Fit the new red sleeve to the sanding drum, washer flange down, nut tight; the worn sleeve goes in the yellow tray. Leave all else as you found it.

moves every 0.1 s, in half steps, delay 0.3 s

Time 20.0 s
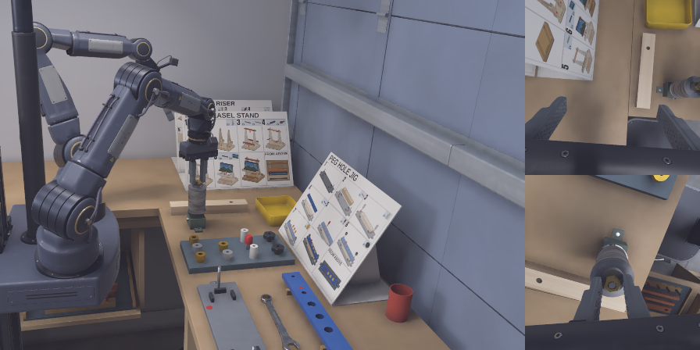C520 R464650634500600500416500446025e433564567 L433610682540591512528500404110e344551632

hold
hold
hold
hold
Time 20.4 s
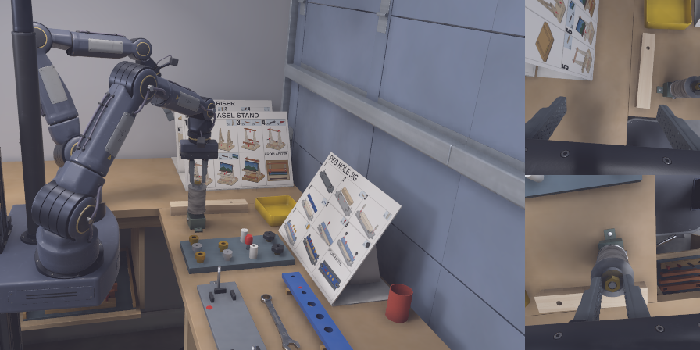C520 R464649634500600500403500474025e430563568 L433610682540591512528500404110e344551632

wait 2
R498498496500454500500e518502489
R498498496500406500500
R498498496500386500500
R498498496500386500500
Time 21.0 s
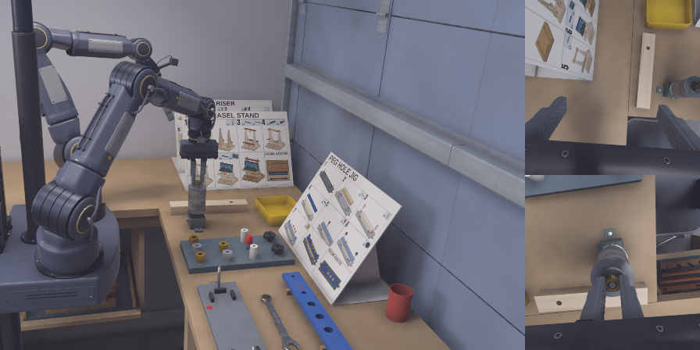C520 R464649634500600500404500474016e430563568 L433610682540591512528500404110e344551632

R498498496500384500500
R498498496500384500500
R498498496500382500500
R498500496500384500500
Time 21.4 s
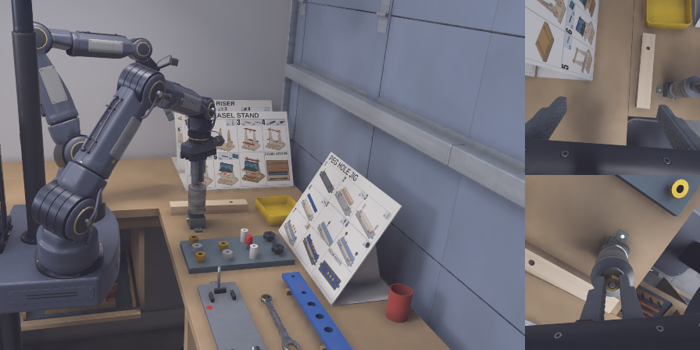C520 R464649634500600500449500414016e437564565 L433610682540591512528500404110e344551631

R498500496500384500500
R498500496500384500500
R498500496500384500500e534518489
R498500496500382500500
